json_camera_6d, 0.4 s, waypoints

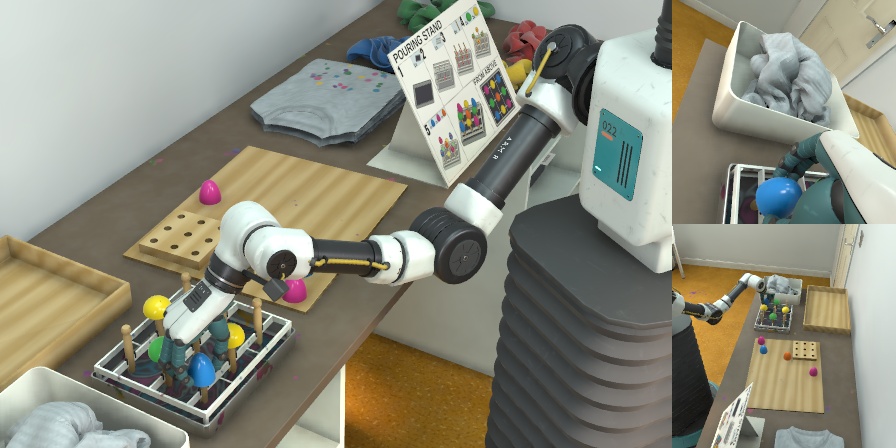R -198 212 1377, 0 83 56, -84 30 -45, 32, tips 15 22 124, 24 69 125, 7 69 125, -10 43 56, -22 42 51. Base. Camera 1025, 0 -83 -56
{"arm": {"position": [-0.198, 0.212, 1.377], "rotation": [0.545, 0.470, -0.694, -0.838, 0.305, -0.452], "gripper": 0.032, "thumb": [0.015, 0.022, 0.124], "index": [0.024, 0.069, 0.125], "middle": [0.007, 0.069, 0.125], "ring": [-0.010, 0.043, 0.056], "little": [-0.022, 0.042, 0.051]}, "base": [0.000, 0.000, 0.000]}

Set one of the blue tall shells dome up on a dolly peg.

{"arm": {"position": [-0.198, 0.212, 1.378], "rotation": [0.545, 0.470, -0.694, -0.838, 0.305, -0.452], "gripper": 0.050, "thumb": [0.015, 0.011, 0.124], "index": [0.024, 0.082, 0.125], "middle": [0.007, 0.081, 0.125], "ring": [-0.010, 0.042, 0.058], "little": [-0.022, 0.041, 0.052]}, "base": [0.000, 0.000, 0.001]}
